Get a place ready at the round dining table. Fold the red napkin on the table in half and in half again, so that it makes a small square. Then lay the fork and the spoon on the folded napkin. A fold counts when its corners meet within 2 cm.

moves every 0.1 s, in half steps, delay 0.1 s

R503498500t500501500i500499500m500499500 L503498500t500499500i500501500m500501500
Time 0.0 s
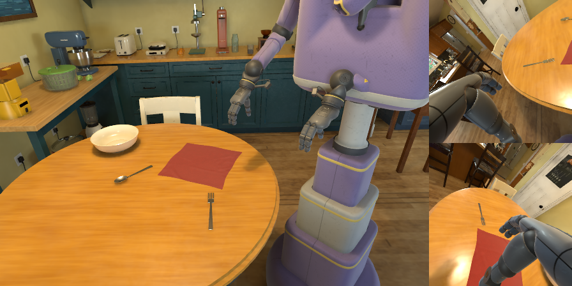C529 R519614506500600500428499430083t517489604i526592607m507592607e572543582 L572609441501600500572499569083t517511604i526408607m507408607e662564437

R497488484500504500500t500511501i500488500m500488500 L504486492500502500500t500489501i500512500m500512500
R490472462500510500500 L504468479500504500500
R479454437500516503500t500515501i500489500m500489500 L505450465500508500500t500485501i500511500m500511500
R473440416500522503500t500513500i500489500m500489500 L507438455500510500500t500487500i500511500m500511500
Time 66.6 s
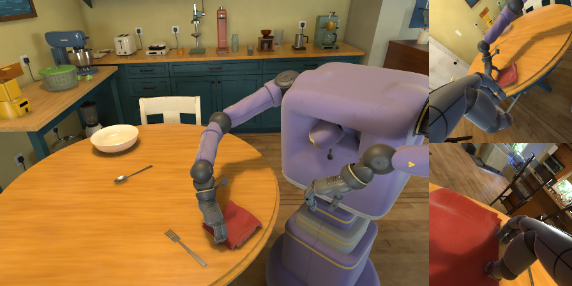C529 R491670407495600500532502405048t517508605i526572606m507572606e498616499 L565631392500600500595500470028t517482605i526438606m507438606e651569350

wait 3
R501502502500500500500
hold
R501502502498500501500
hold
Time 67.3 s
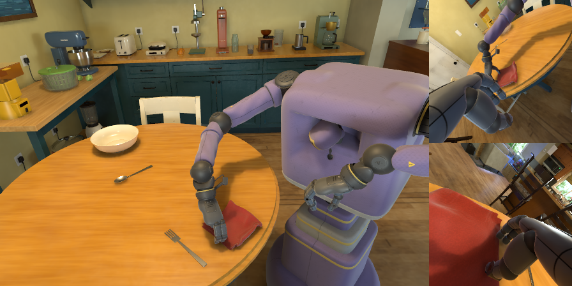C529 R491670407495600500532501405048t517508605i526572607m507572607e498616500 L565631392500600500595500470028t517482605i526438606m507438606e651569350

R503502503500500500500
hold
hold
Rt500495500i500507500m500505500
R501502504
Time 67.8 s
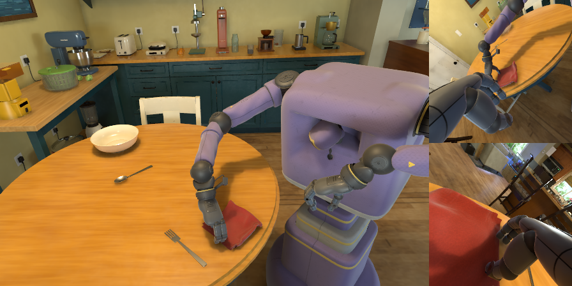C529 R491670407495600499532500405048t517508605i526572607m507572607e498617500 L565631392500600500595500470028t517482605i526438606m507438606e651569350

R501502507i500508500
R501502507
R501502507i500505500
hold
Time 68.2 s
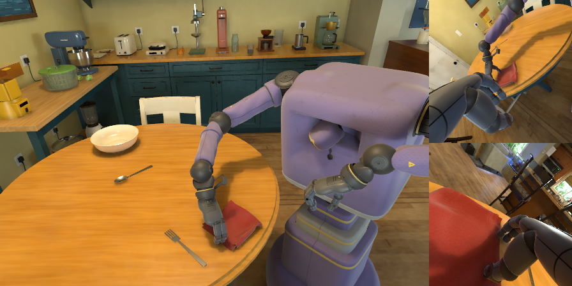C529 R491670408495600499532500405058t517504605i526578606m507578606e498617501 L565631392500600500595500470028t517482605i526438606m507438606e651569350

hold
Ri500502500
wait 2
R500472500t500499501
R497450497502502499500i500501501
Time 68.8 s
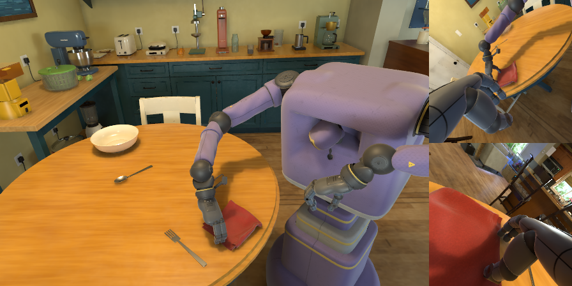C529 R491669408495600499532501405060t517503605i526579607m507579607e498616501 L565631392500600500595500470028t517482605i526438606m507438606e651569350

R488450489497522497500i500499500
R479470481496544495500t500501500
R472482472495558494500i500499500
R468488464495566494500
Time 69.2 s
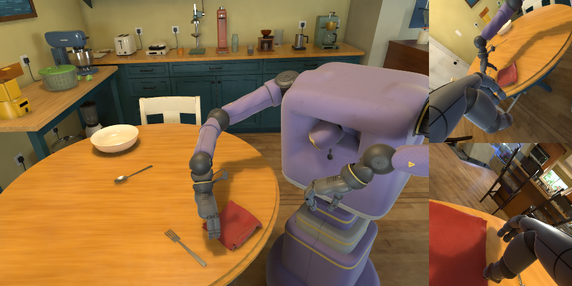C529 R486662404498600498505498400059t517503606i526578607m507578607e497613500 L565631392500600500595500470028t517482605i526438606m507438606e651569350

R465490464495570497500
R464490462497570500500
R465492464500570500500
R468492464500566500500e519494441
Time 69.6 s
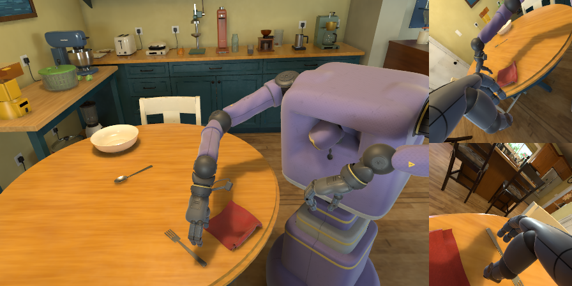C529 R478660395498600497455496411058t517504606i526577607m507577607e499613492 L565631392500600500595500470028t517482605i526438606m507438606e651569350

R473492470498556501500e520492445
R479492478498542501500
R491496492500524500500
R497496500
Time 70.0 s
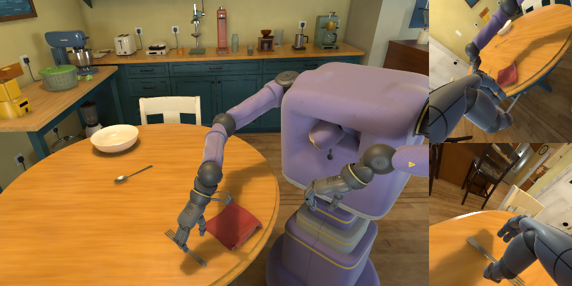C529 R474659390497600497430496429058t517504606i526577607m507577607e502612484 L565631392500600500595500470028t517482605i526438606m507438606e651569350

hold
hold
R503502500t500504500i500494500m500494500
R502522493500500503500t500510500i500488500m500488500
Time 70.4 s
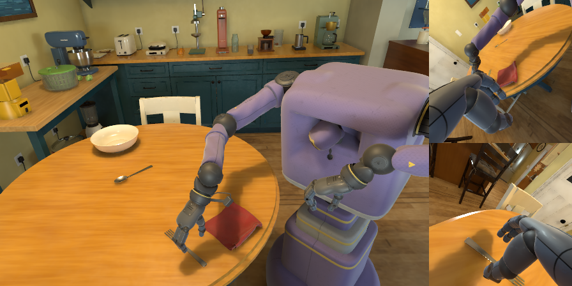C529 R473660390497600497429496429056t517504606i526576607m507576607e502612483 L565631392500600500595500470028t517482605i526438606m507438606e651569350

R501542486500502503500t500510500i500488500m500488500
R501548489t500510500i500493500m500493500
R502540496t500508500i500495500m500495500
R503522500t500506499i500493498m500496499
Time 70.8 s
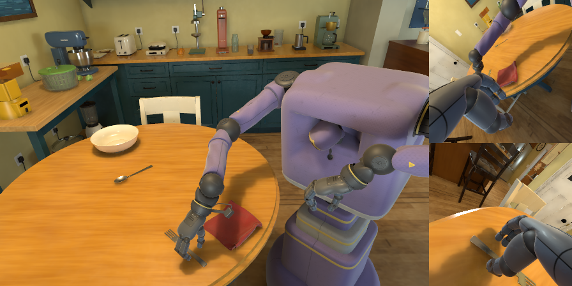C529 R473669387496600497429495430033t517516606i526565607m507565607e506616480 L565631391500600500595500470028t517482605i526438606m507438606e651569350

Rt500502500i500497500m500497500
Rt500509498i500493498m500496499
Rt501519495i500487496m500493498
Rt500499500i500501500m500501500
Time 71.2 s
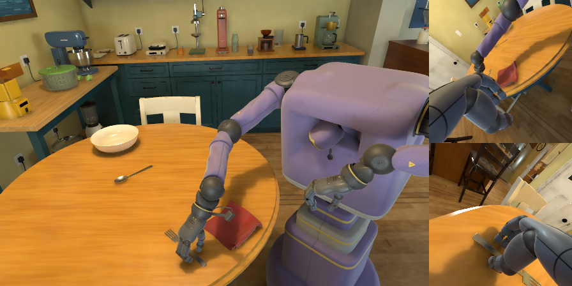C529 R474670387496600497429495430017t517525604i526558605m507558605e507616479 L565631392500600500595500470028t517482605i526438606m507438606e651569350

Rt500493501
hold
hold
Rt500496501
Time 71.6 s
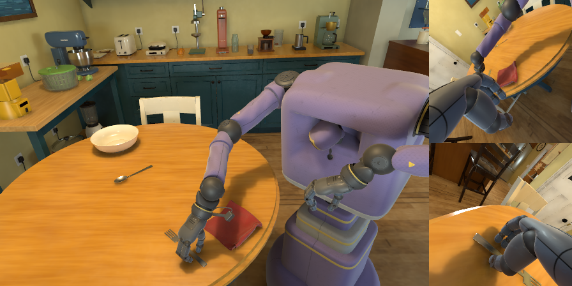C529 R474670387496600497429495430027t517519605i526562606m507562606e507616479 L565631392500600500595500470028t517482605i526438606m507438606e651569350

R500500503
hold
Rt499498500
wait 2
Rt499505500i500496500m500496500
hold
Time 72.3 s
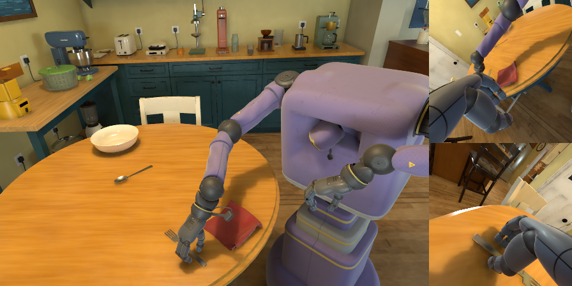C529 R473670387496600497429495430027t517518606i526561606m507561606e507616479 L565631392500600500595500470028t517482605i526438606m507438606e651569350

Ri500496500m500496500
Rt500505500i500496501m500496501
Rt500505500i500496501m500496501
Rt500505500i500495500m500495500
Rt500506500i500494500m500494500
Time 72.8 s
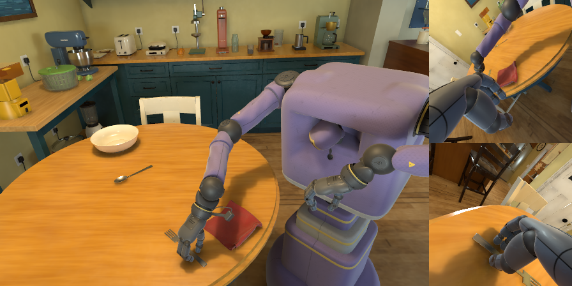C529 R474670387496600497429495430017t517522606i526555607m507555607e507616479 L565631392500600500595500470028t517482605i526438606m507438606e651569350

Rt500507500i500494500m500494500
Rt500507500i500495500m500495500
Rt500508500i500494500m500494500
Rt500508499
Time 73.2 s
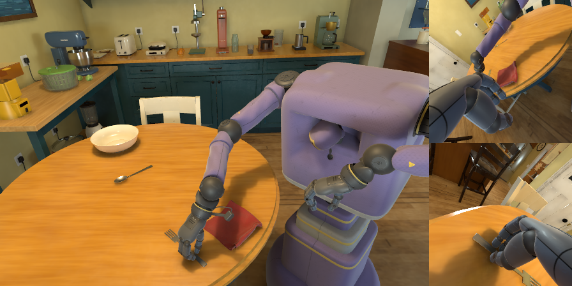C529 R473670387496600497429495430005t517527607i526548607m507548607e507616479 L565631392500600500595500470028t517482605i526438606m507438606e651569350

Rt500506499i500499500m500499500
R503502503t501511497i500495498m500497499
Rt501510496i500494497m500497498
Rt501509497m500496499
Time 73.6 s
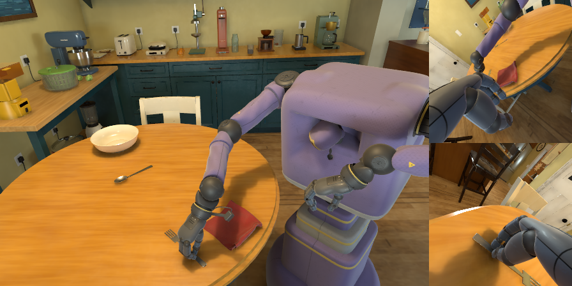C529 R473670387496600497429495430000t517534606i526545607m507545607e507616479 L565631392500600500595500470028t517482605i526438606m507438606e651569350

Rt501510496i500493496m500496498
Rt501511496i500492496
Rt501512496m500496498
Rt502513495i500491496m500495498
